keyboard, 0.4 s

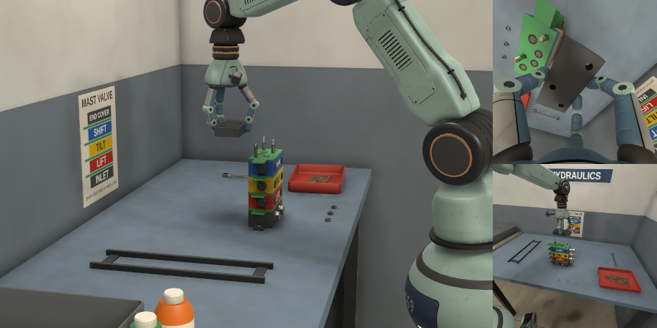R -46 282 1668, 0 100 0, -97 0 23, 50, tips 0 -50 147, 18 16 144, -18 16 144. Base. Camera 505, 0 22 98, 100 0 0

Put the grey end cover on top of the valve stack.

> d4 r1 s1 x15 index 1 0 0 middle -1 0 0
